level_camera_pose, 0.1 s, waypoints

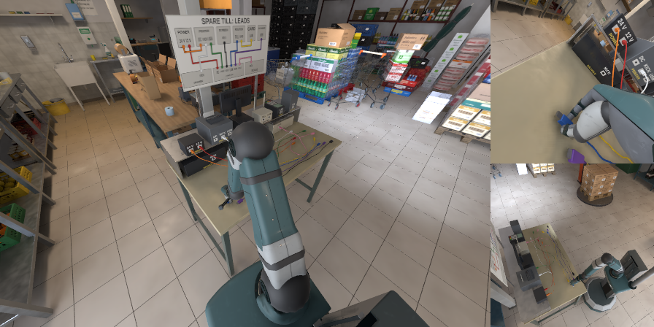R -87 750 535, 11 99 7, -53 0 85, 3, tips 15 33 125, 16 59 126, 7 44 69. Base. Head -28 42. Camera 766, 0 67 74, 100 0 0
R478688384511599507447500585003t500500500i500500500m500500500 B500500500 E500500

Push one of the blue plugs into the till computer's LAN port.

R478688385495600499470500595000t501510497i501492497m500500495 B500500501 E502500
